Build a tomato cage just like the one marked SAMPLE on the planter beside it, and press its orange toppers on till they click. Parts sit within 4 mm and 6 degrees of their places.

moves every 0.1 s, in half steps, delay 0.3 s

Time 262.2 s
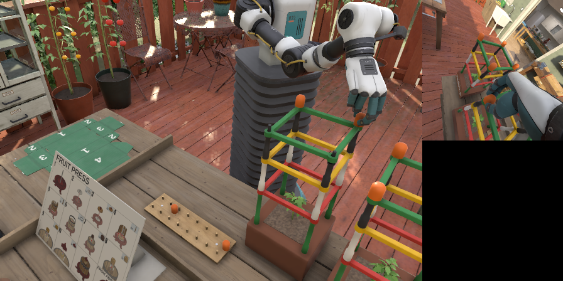C536 R590598409500600501509501400016t515530625i524561626m506562625r491541557l479540552e574597494

R502506504
Rr500502499
hold
R500496504
hold
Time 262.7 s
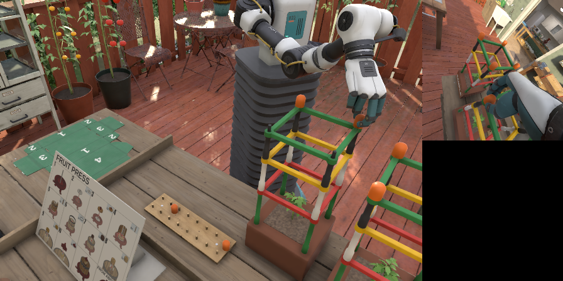C536 R590599409500600501509501400016t515531624i524561626m506562625r490543556l478541551e574598495

Rt501510497i499494498m500496498
Rt500503499i500498499m500499499
Rt500499500i500501500m500501500
Rt500497500i500504500m500503500
Rt500495500i499505500m500505500
Rt500489500i500514499m500512500r500498504l500500503
Rt500493500i500510500m500508500r500499503l500499503
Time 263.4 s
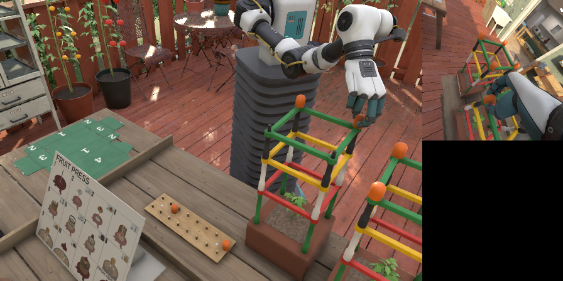C536 R590599409500600501509501400021t515528625i524563626m507565625r490543556l478541551e574598495

Rr500498507l501498506
Ri499500500r500499504l500499503
Rr500500504l500500503
R502494504r500500502l500500502
R502476504r500500502
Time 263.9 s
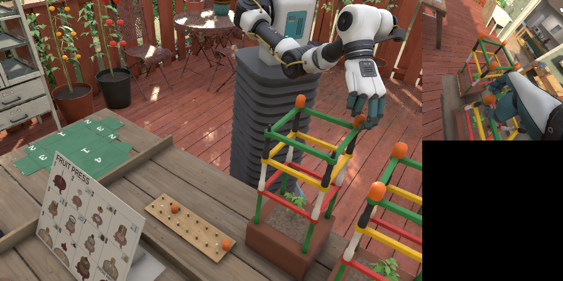C536 R589599409500600501509501400039t515520624i524574626m507574625r490541562l478540556e574598495

R502454504r500500502
R498434504r500500502l501500501
R490432505r500499501
R458446505r500499501
R424466508498500500500l500499501
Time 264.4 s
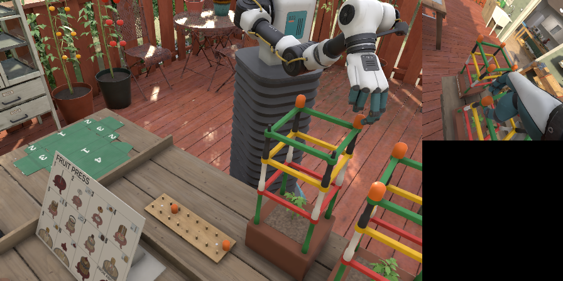C536 R589592409500600501509501400038t515520624i523573626m507574625r490541565l478540558e574593494

R394490508
R385504511
R381510512
R379510512498500500500
R381510512
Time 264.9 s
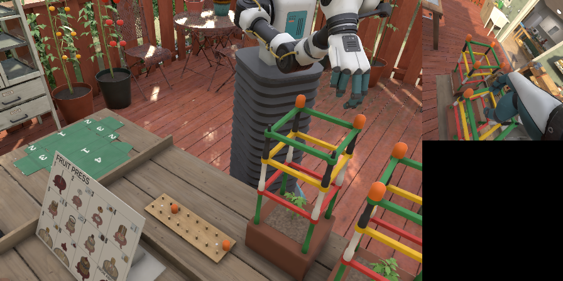C536 R571586410500600500509500400038t515520624i523573626m507574625r490540566l479539560e564594489

R381510512
R381512512498500502500
R383518511
R391536515496502500500
R403556520494502500500
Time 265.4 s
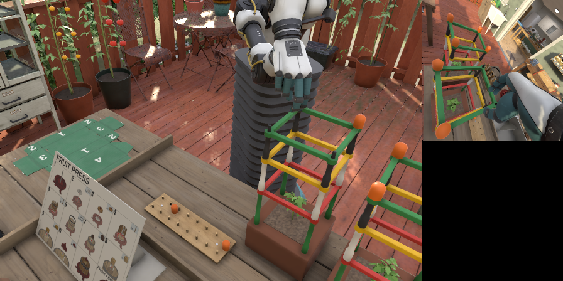C536 R539590412500600498509498400038t515520624i523573626m507574625r490540566l479539560e542602487

R420580522492500501500
R432594526490500501500
R442600525490500501500
R444602527488500501500
R444600527490500499500
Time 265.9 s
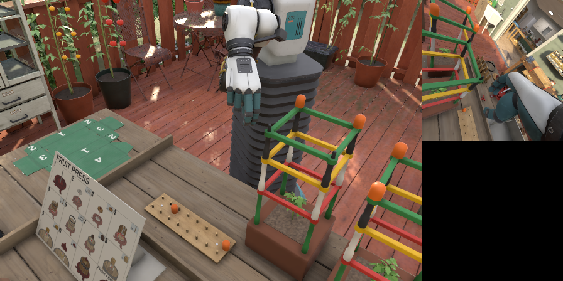C536 R519605416499600493508493401038t515520624i523573626m507574625r490540566l479539560e516617496

R444602527490500499500
R442602527
R444602527498500500500
R442600527502500500500
R442600525506500500500
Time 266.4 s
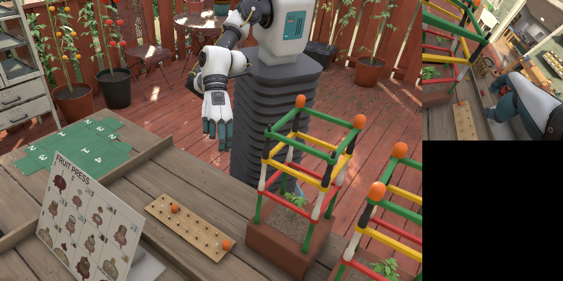C536 R505630421499599485508485401038t515520624i523573626m507574625r490540566l479539560e487626520

R442602525508500499500
R442600525508500499500
R442600525508500499500
R440600527508500499500
R442600527506500502500
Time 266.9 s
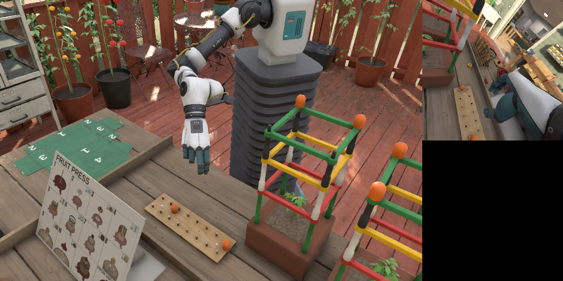C536 R490658428500600490509490401038t515520624i523573626m507574625r490540566l479539560e473622535

R442600527506500502500
R444600525508502499500
R444600525508502499500
R454596522506500502500
R463588517504500502500
